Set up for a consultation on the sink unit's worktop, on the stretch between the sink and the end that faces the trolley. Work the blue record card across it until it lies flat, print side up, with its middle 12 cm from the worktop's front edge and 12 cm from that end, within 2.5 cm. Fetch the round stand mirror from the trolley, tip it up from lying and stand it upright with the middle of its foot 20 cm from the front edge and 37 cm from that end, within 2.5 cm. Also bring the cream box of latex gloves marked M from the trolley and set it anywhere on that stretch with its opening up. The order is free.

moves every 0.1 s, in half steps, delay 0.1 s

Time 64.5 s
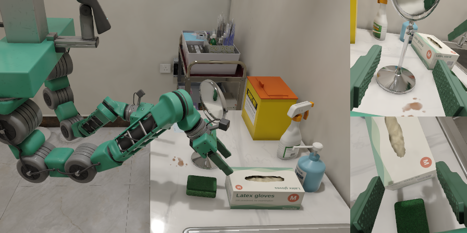C530 R546652439567574495492500400070e433666456 L505649496596500472472500404070e390705567

hold
hold
hold
hold
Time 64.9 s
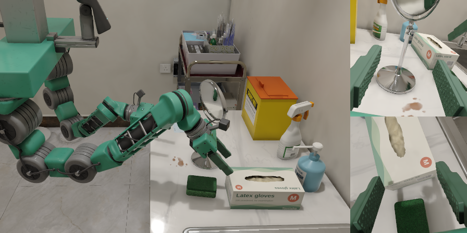C530 R546652439567574495492500400070e433666456 L505649496596500472472500404070e390705567

done
